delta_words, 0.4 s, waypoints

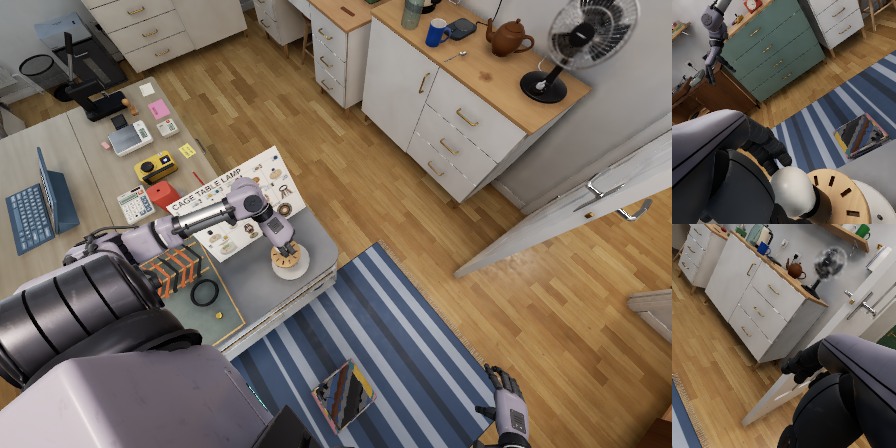R 428 850 -155, 6 97 23, 39 -23 89, 96, tips 15 -12 123, 26 106 124, 5 106 125, -16 106 122, -40 102 103. L -180 790 258, 0 100 1, -69 -1 72, 53, tips 17 -13 124, 24 -82 126, 5 -80 125, -12 -41 59, -27 -39 53. Base. Head 44 67. Camera 1008, 0 92 39, 100 0 0

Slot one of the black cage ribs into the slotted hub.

R right 0t500500500i500500500m500500500r500500500l500500500 L right 0 open 1t498501500i500501500m500498500r500501507l500502506 B500500500
